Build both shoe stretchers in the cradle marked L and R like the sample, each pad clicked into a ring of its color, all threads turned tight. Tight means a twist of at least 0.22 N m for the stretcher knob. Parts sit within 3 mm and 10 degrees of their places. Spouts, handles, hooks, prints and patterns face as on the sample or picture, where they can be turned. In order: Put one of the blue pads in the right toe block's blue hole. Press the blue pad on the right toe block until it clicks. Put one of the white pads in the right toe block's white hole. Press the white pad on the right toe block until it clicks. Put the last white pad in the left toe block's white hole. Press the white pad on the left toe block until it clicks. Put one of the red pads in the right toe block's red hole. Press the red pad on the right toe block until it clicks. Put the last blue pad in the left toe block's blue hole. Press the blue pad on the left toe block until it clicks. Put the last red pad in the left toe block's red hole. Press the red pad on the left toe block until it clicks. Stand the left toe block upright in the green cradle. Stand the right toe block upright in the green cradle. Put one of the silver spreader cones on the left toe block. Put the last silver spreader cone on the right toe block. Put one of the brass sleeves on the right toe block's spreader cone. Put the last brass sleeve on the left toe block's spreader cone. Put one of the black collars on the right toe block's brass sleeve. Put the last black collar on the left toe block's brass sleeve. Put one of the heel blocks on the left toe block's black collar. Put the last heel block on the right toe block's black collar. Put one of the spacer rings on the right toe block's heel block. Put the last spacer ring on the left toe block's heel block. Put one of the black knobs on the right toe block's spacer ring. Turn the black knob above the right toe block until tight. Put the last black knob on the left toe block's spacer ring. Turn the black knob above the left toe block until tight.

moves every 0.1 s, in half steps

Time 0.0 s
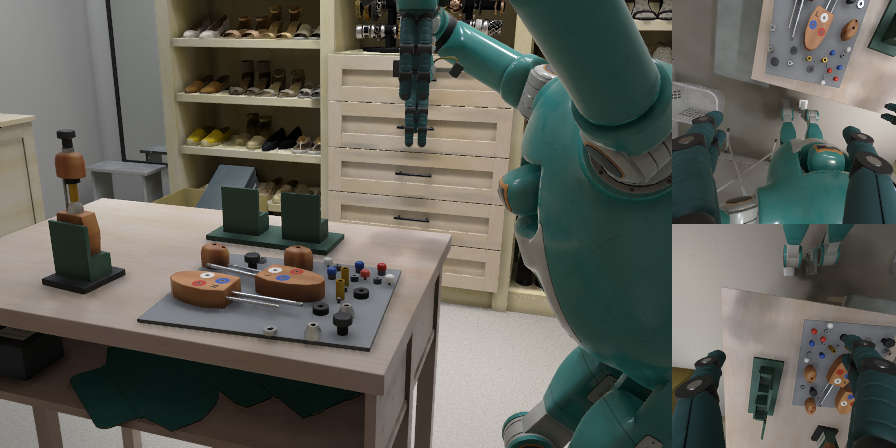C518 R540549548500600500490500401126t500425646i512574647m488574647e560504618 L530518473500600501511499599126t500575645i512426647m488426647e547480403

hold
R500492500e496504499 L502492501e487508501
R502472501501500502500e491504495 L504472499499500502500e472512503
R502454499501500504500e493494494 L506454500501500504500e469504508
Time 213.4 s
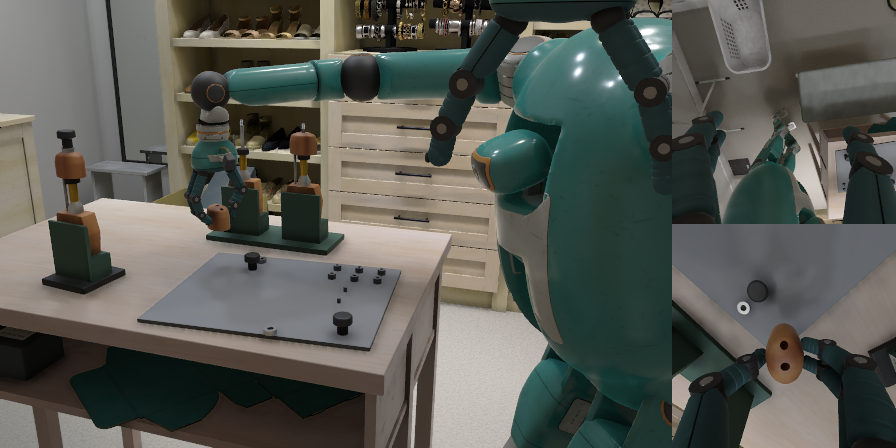C518 R446587543501600502415502447033t500475645i512525647m488525646e515524567 L538519353500600500412500548126t500575645i512426647m488426647e604491334

R507446527500562500500e513474522
R509450527500562500500e511474520
R509452527500562500500
R509450529500562500500
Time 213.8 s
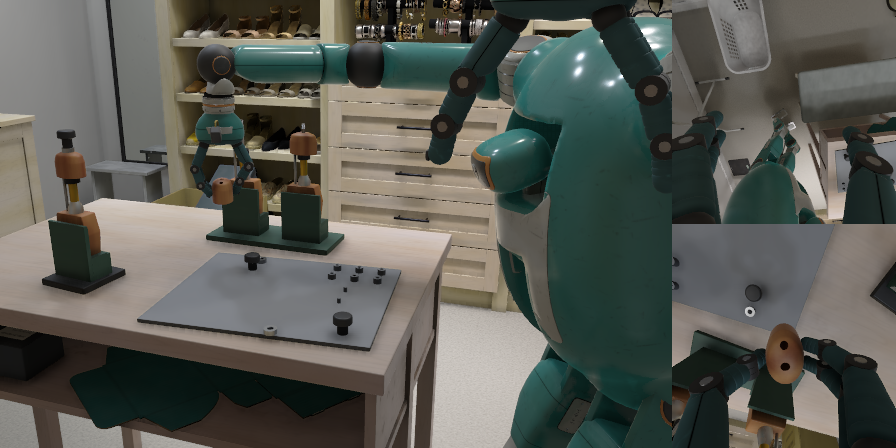C518 R448577549500600502401501486033t500475645i512525647m488525646e518518572 L538519353500600500412500548126t500575645i512426647m488426647e604490334

R510452530499562498500
R510452530500562500500
R510452532500562500500
R512452532500560500500
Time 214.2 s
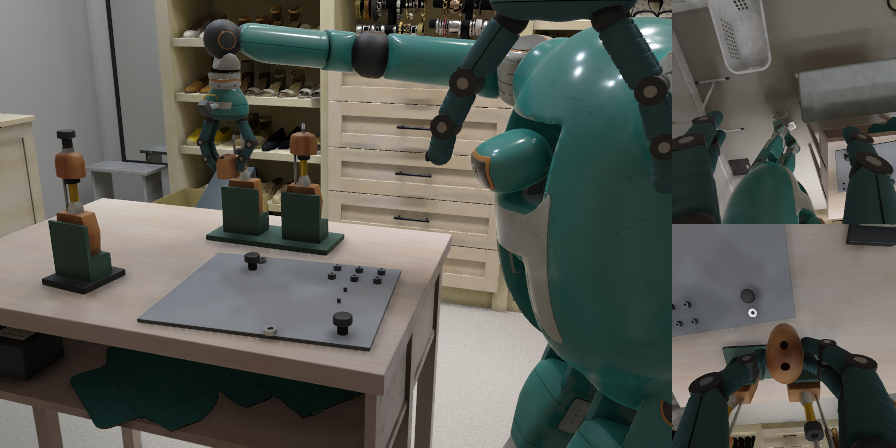C518 R451565556501600501408500539033t500475645i512525647m488525646e521514575 L538519353500600500412500548126t500575645i512426647m488426647e604490334

R511454534500560500500
R511454534500562500500
R511454534500562500500e513472514
R511454534500562500500
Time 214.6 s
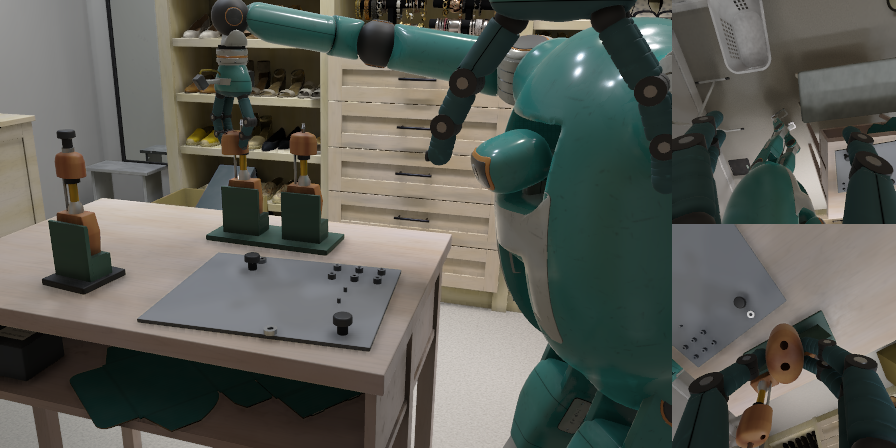C518 R454555564501600501436499577033t500475645i512525647m488525646e524509579 L538519353500600500412500548126t500575645i512426647m488426647e604490334

R511456536500562500500
R512456539501562498500
R514460539501562498500
R514462541500562500500
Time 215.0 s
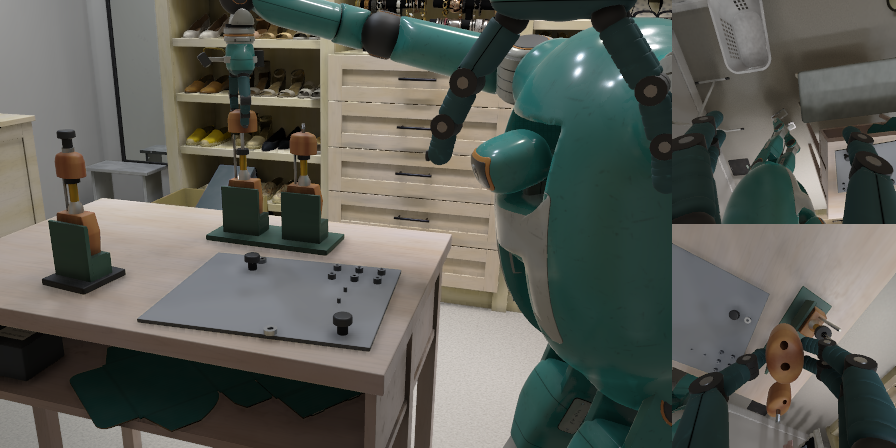C518 R457545572501600501479499598033t500475645i512525647m488525646e527505581 L538519353500600500412500548126t500575645i512426647m488426647e604490334

R514464541500560500500
R515468544500558500500
R515478544500554500500
R511490536500544500500
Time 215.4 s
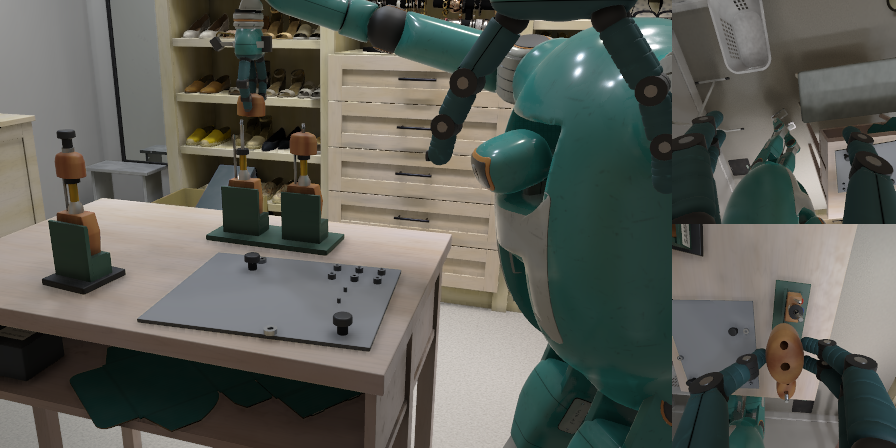C518 R460539581501600501521499598033t500475645i512525647m488525647e530502584 L538519353500600500412500548126t500575645i512426647m488426647e604490334

R509498527500532500500
R506502516500518500500
R502502507502508501500
hold
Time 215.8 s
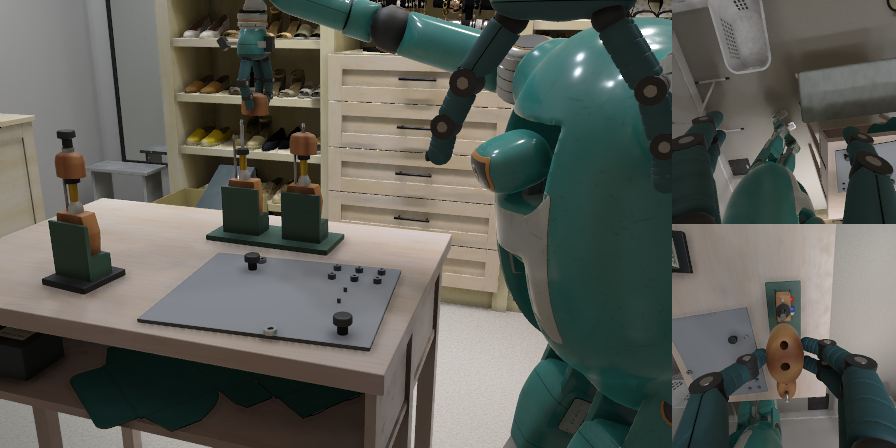C518 R461539584501600502533498594033t500475645i512525647m488525647e532502585 L538519353500600500412500548126t500575645i512426647m488426647e604490334

R500500500500500500500
hold
hold
hold
R491500504
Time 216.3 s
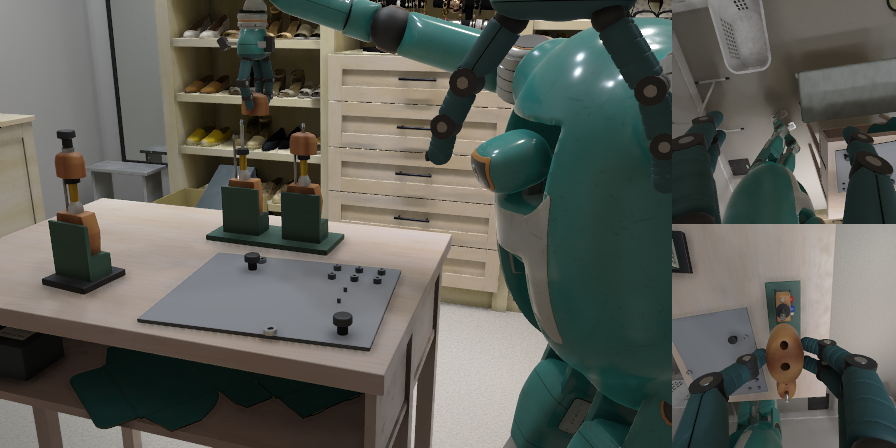C518 R461539584501600501533498594033t500475645i512525647m488525647e532502585 L538519353500600500412500548126t500575645i512426647m488426647e604490334

R481500507
R475502508
R473504507
R475506508
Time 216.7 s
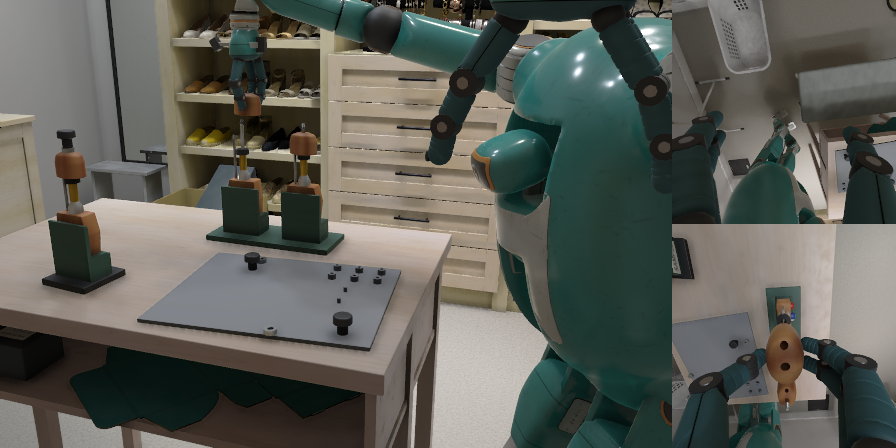C518 R456540586501600501533499594033t500475645i512525647m488525647e527502580 L538519353500600500412500548126t500575645i512426647m488426647e604490334

R479510507
R488512505
R496512501
R500514500
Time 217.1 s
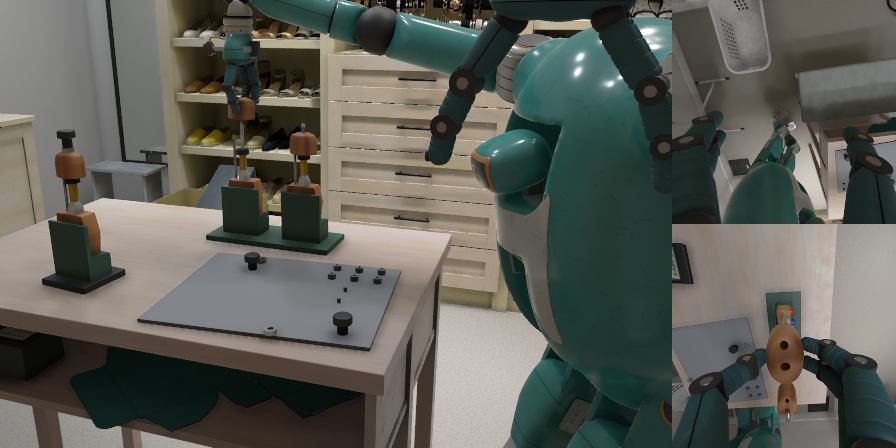C518 R453542587501600501533498594033t500475645i512525647m488525647e524503577 L538519353500600500412500548126t500575645i512426647m488426647e604490334

R500518500
R500526500
R500532500e506508510
R499530502
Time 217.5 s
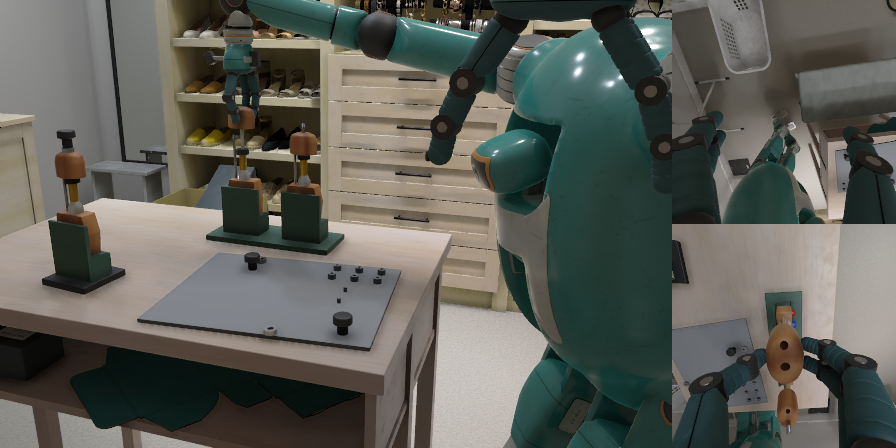C518 R453548587501600501533498594033t500475645i512525647m488525647e525505579 L538519353500600500412500548126t500575645i512426647m488426647e604490334

R500522500
R501518498
R500516500
R500524500
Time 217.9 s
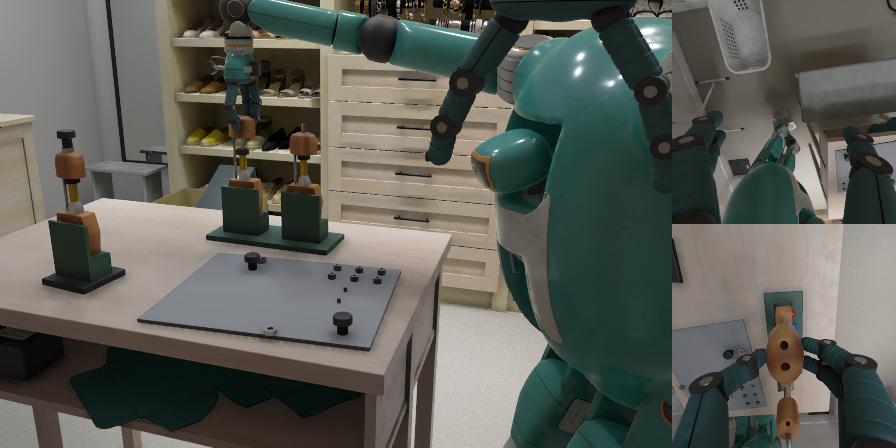C518 R453552587501600501533498594033t500475645i512525647m488525647e526507580 L538519353500600500412500548126t500575645i512426647m488426647e604490334

R500530500
R502528501
R500520500
R500510500
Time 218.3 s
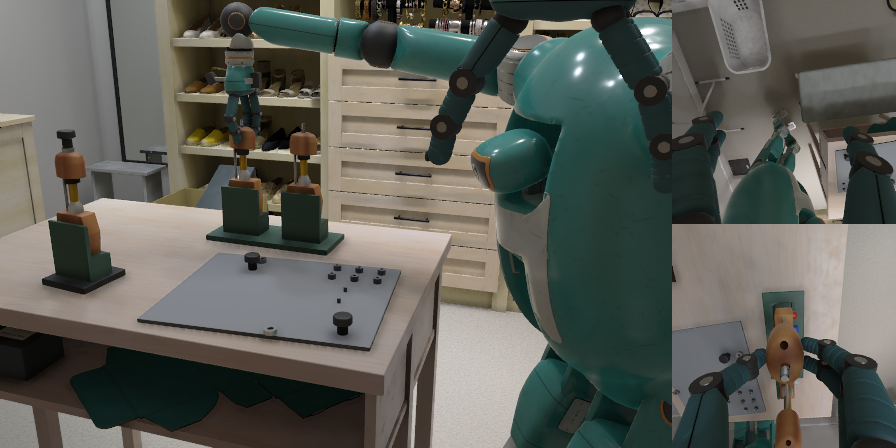C518 R453558587501600501533498594033t500475645i512525647m488525647e527509582 L538519353500600500412500548126t500575645i512426647m488426647e604490334

hold
hold
Rt500515495i500487496m500487496
Rt500506500i500495500m500495499
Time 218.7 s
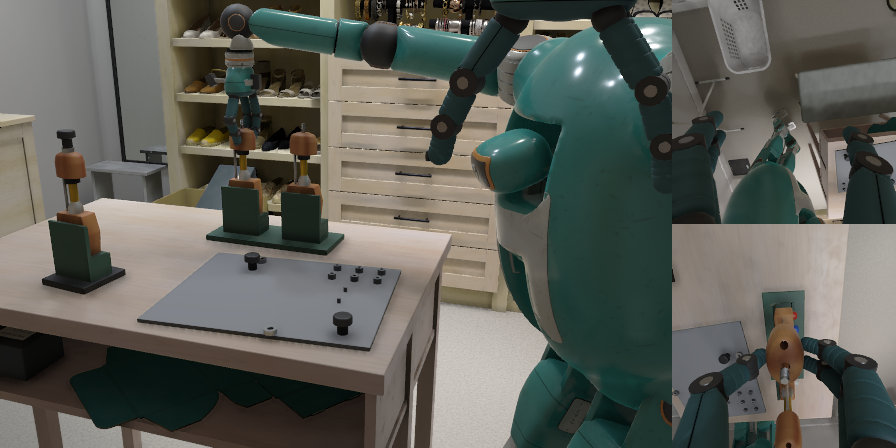C518 R454558587501600501533498594033t500475645i512525647m488525646e527510582 L538519353500600500412500548126t500575645i512426647m488426647e604490334

Rt500487505i500510503m500515504
Rt500464504i500531504m500532505
Rt500456500i500543500m500539501
Rm500536496
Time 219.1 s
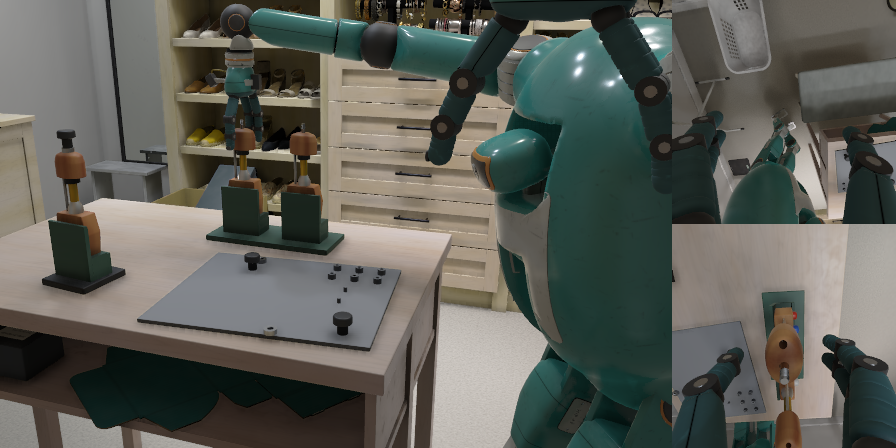C518 R453558587501600501533498594103t500438649i512558650m488557651e527510582 L538519353500600500412500548126t500575645i512426647m488426647e604490334

Rt500483496i500519496
Rt500491497i500511497
hold
Rt500496498
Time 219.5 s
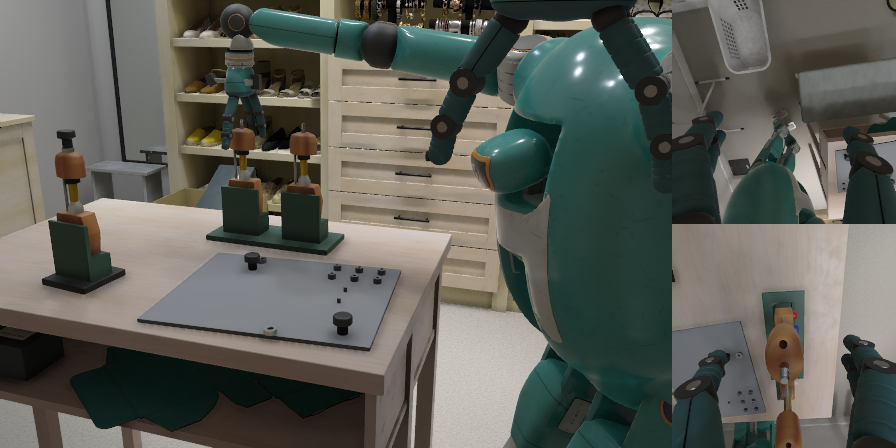C518 R454558587501600501533498594126t500425646i512573647m488573647e527510582 L538519353500600500412500548126t500575645i512426647m488426647e604490334

Rt500504500i500496500m500497500
R500490500t500512500i500488500m500489500
R500476500t500512500m500489500
R500456500t500510499i500490499m500490499
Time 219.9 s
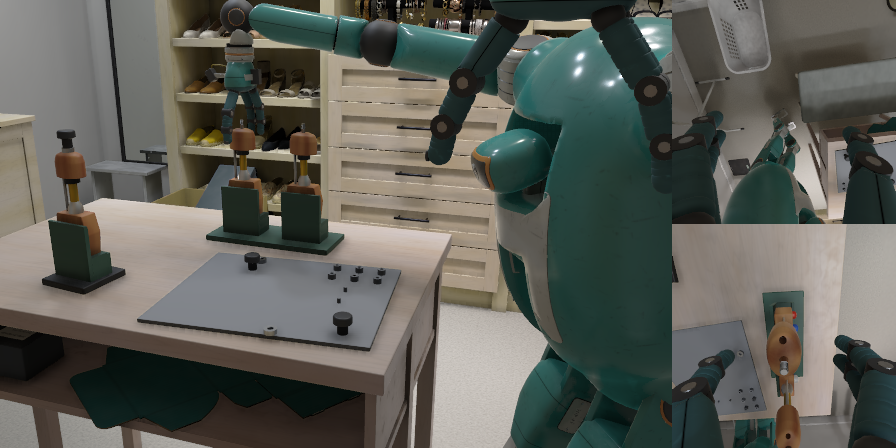C518 R454556587501600501533498594111t500435646i512563647m488564647e526509581 L538519353500600500412500548126t500575645i512426647m488426647e604490334

R500442500t500507499i500489499m500490499
R502438499501496498500t500506500i500489500m500489500
R510446492501490498500t500505500i500488500m500488500
R529466477500484500500t500506500i500487496m500488498
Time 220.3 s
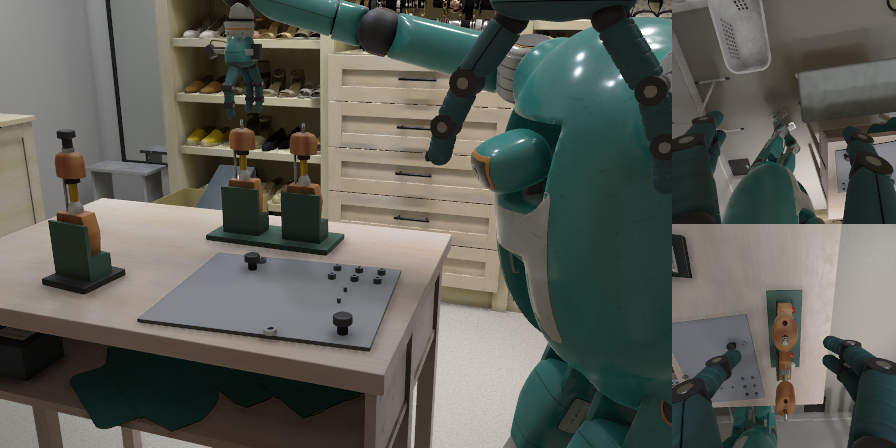C518 R455542586501600501528498596088t500444645i512549646m488550647e525503579 L538519353500600500412500548126t500575645i512426647m488426647e604490334

R547486463500478500500t500507500i500488493m500488494
R555512449498472499500t500508500i500486486m500487488e550500551
R553532434498468499500t500509499i500488488m500487486
R545550427499468498500t500509495i500489492m500489490
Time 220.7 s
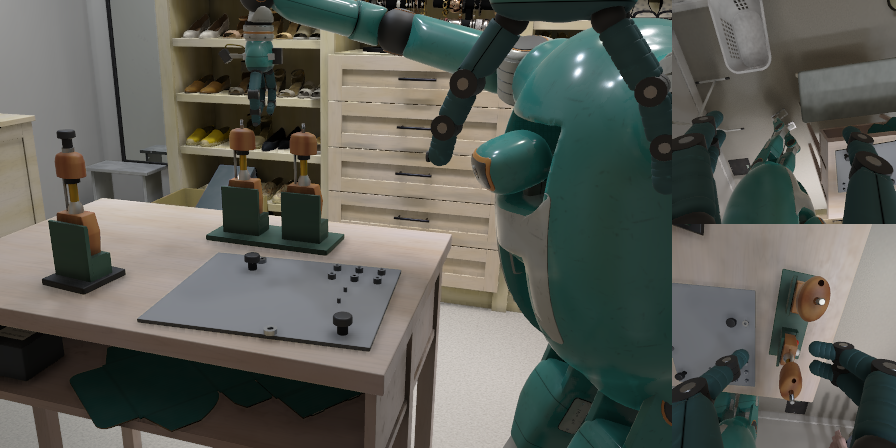C518 R465545576501600502510498600064t500452645i512532634m488534636e535503589 L539519353500600500412500548126t500575645i512426647m488426647e604491334

R533558424498466499500t500510492i500490497m500490495
R522568427498466499500t500510488i500494499m500491499
R513572431498466499500t500512488i500494499m500494499
R503580437498466499500t500509492m500496500
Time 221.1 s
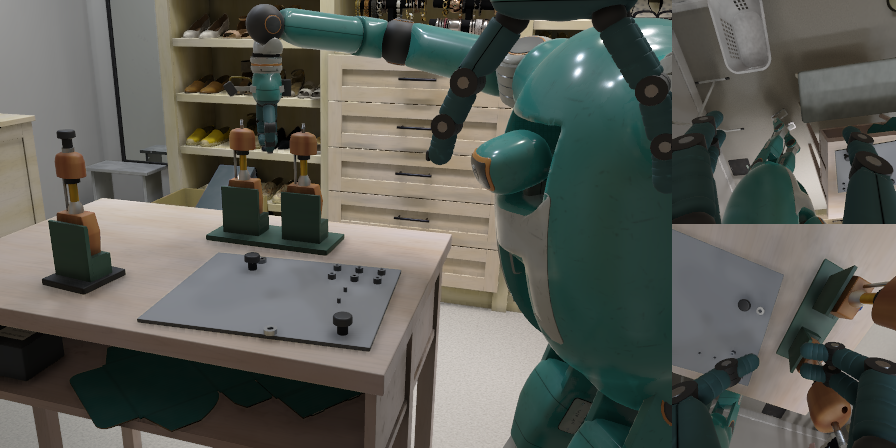C518 R470559559501600501484499599040t500466633i512524631m488523631e536508590 L539519353500600500412500548126t500575645i512426647m488426647e604491334

R497584443500466500500t500507496
R493588448500466500500t500505499i500499500m500499500
R491590456500466500500t500505500e477536479
R491592464500466500500t500505500i500499500m500499500e479538480
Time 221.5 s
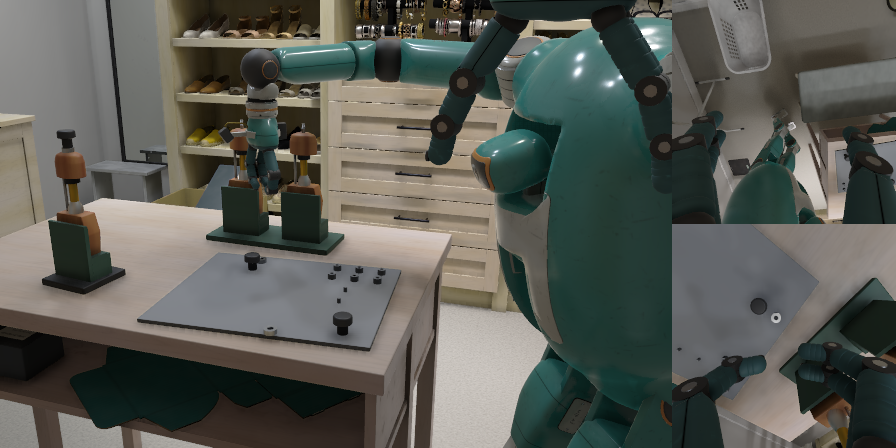C518 R468581547501600502455499589030t500475629i512521631m488522631e531517587 L538519353500600500412500548126t500575645i512426647m488426647e604490334

R491594471500466500500t500506499i500497499m500497499e482542481
R493598479498468499500t500501500i500499500m500499500
R492586485498470501500t500500501i500501500m500501500
R496570493499476502500
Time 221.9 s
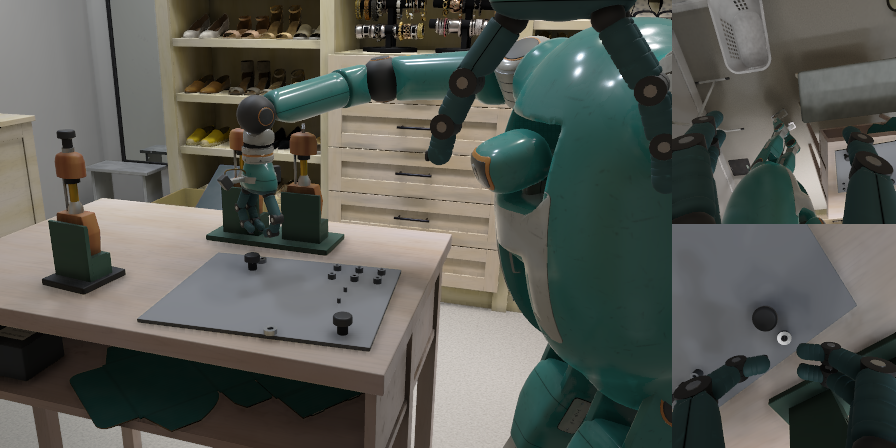C518 R467599543502600501437500578025t500478629i512520630m488520631e527527582 L538519353500600500412500548126t500575645i512426647m488426647e604490334

R499550498499484502500
R500528500500490500500
R500514500
Rt500500499
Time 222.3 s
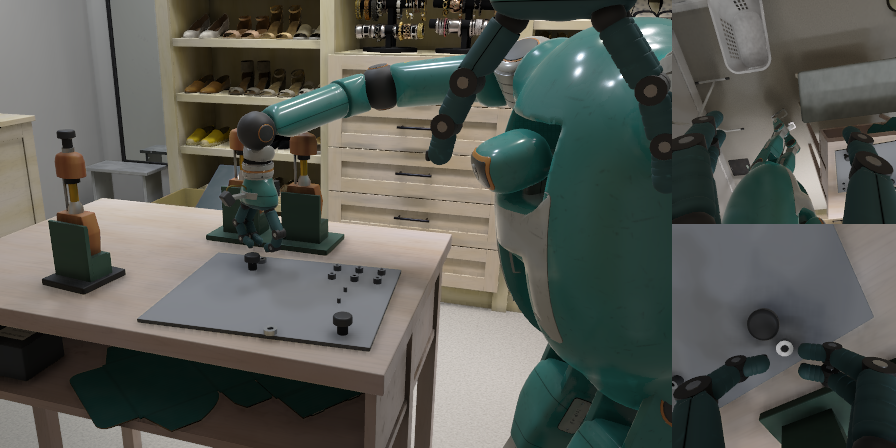C518 R467607543501600501430500572027t500477630i512521630m488522631e527530581 L538519353500600500412500548126t500575645i512426647m488426647e604490334

R500502500
hold
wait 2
Re498486501
Re494472498
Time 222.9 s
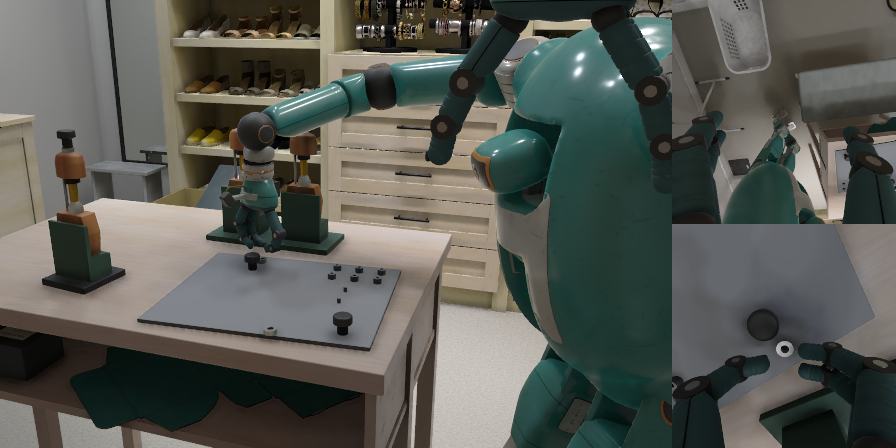C518 R467607543501600501430500572027t500477629i512521630m488522631e526529581 L538519353500600500412500548126t500575645i512426647m488426647e604490334

Re493464496
R501498498e491462494
Re492464492
R500500500e492464492
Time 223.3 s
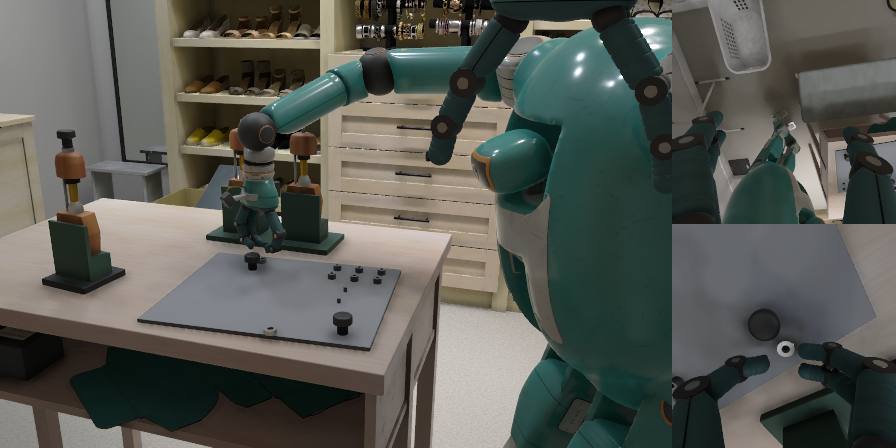C518 R467607543501600501430500572027t500477629i512521630m488522631e524522580 L538519353500600500412500548126t500575645i512426647m488426647e604490334

Re491464489
Re491466487
Re491466487
Re493474488
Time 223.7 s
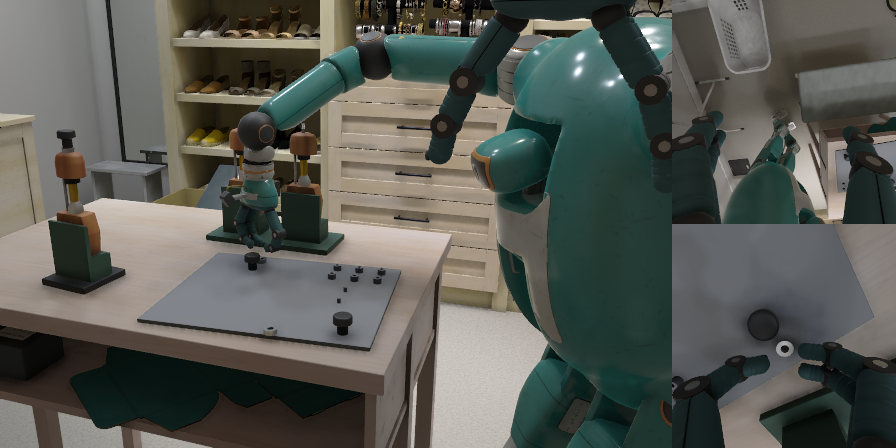C518 R467607543501600501430500572027t500477629i512521630m488522631e522514577 L538519353500600500412500548126t500575645i512426647m488426647e604490334

hold
hold
hold
hold
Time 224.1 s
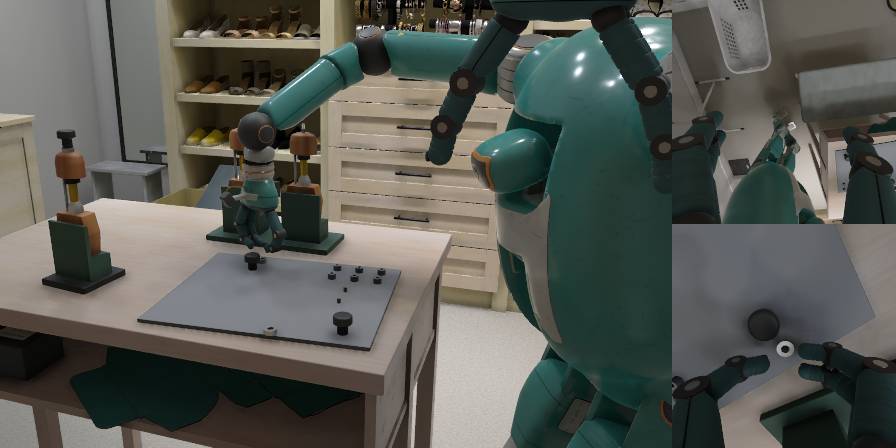C518 R467607543501600501430500572027t500477629i512521631m488522631e522513576 L538519353500600500412500548126t500575645i512426647m488426647e604490334

hold
R498510501
R498520501501498502500
R498526501
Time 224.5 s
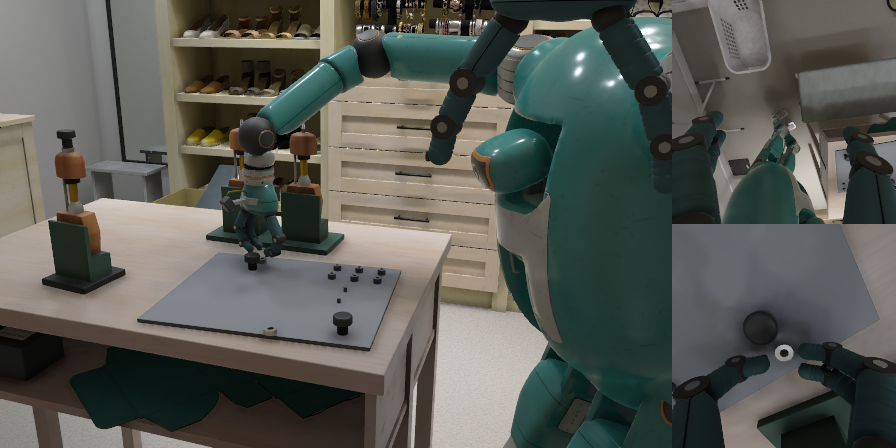C518 R467610543500600502430499571027t500477629i512521630m488522631e522514576 L538519353500600500412500548126t500575645i512426647m488426647e604490334

R499526502
R500522500
R501516498
hold
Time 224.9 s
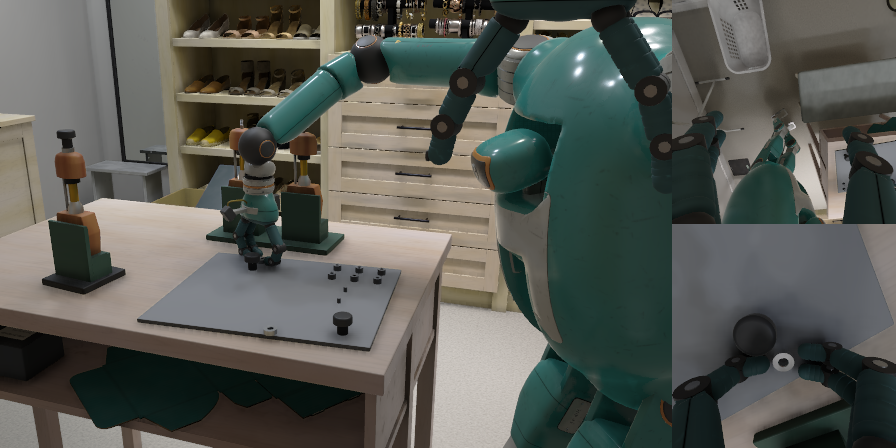C518 R466614543500600502430499571027t500477629i512521630m488521630e521516575 L538519353500600500412500548126t500575645i512426647m488426647e604490334

hold
hold
Rt500505500i500495500m500495500
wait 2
Rt500503501i500496501m500496501
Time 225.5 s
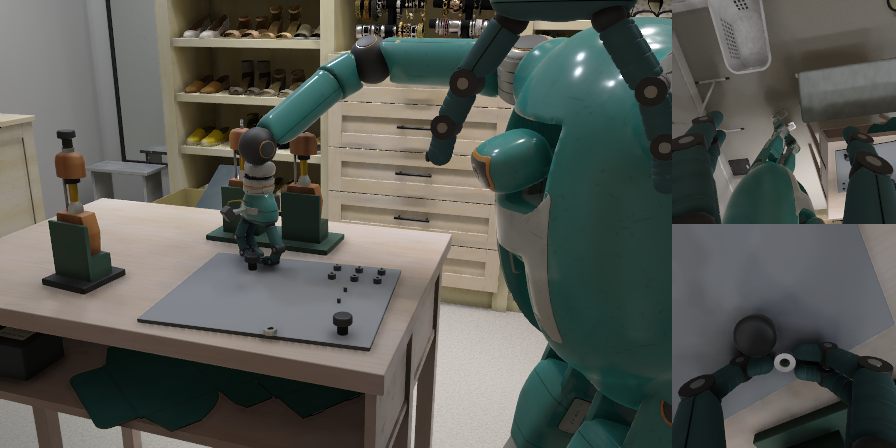C518 R466614543500600502430499571018t500482629i512517630m488517630e521516575 L538519353500600500412500548126t500575645i512426647m488426647e604490334

Ri500496501m500496501
R499502502t500502500i500495500m500496500
Rt500498500i500495500m500499500
Rt500500499i500499500
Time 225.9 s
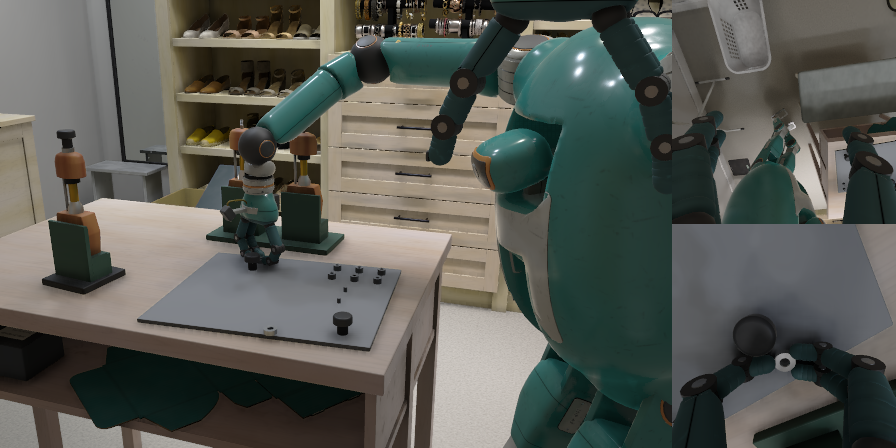C518 R466614543500600502430499571014t500483629i512513631m488514631e521516575 L538519353500600500412500548126t500575645i512426647m488426647e604490334

Rt500502499i500499499m500498499
Rt500505498i500499499m500497499
Rt500505498i500498499
Rt500505498i500497499m500496499
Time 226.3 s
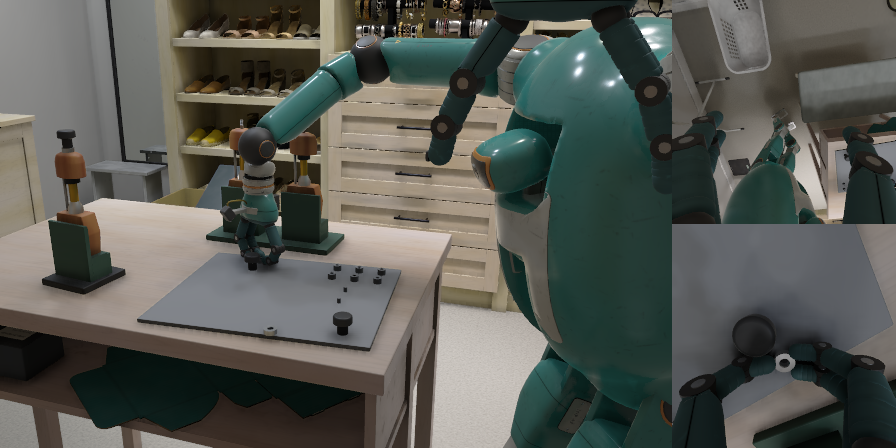C518 R466614543500600502430499571013t500483629i512513630m488514630e521517575 L538519353500600500412500548126t500575645i512426647m488426647e604490334

hold
Rm500495498
hold
R502498501i500496498
R502488499
